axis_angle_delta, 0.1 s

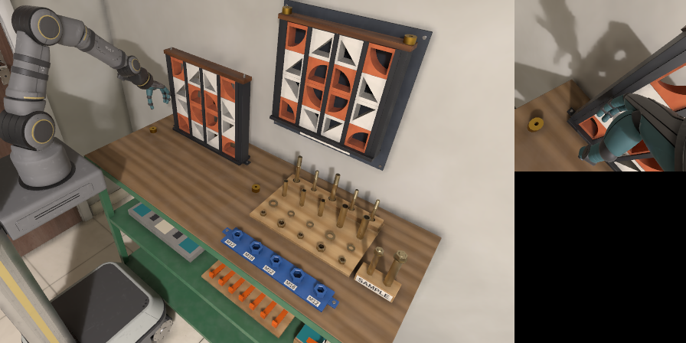R 544 93 953, 1 0 -100, 100 2 1, 54, tips 12 6 104, 18 72 105, 4 72 105. Base. Camera -175 -941 1599, 63 46 -63, 62 -78 4

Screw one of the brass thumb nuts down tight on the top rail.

position: 0.1 4.5 -5.9; rotation: 0.23 0.33 0.91 1.1; thumb: 0.0 0.0 0.0; index: 0.0 0.0 0.0; middle: 0.0 0.0 0.0
base: 0.0 0.0 0.0
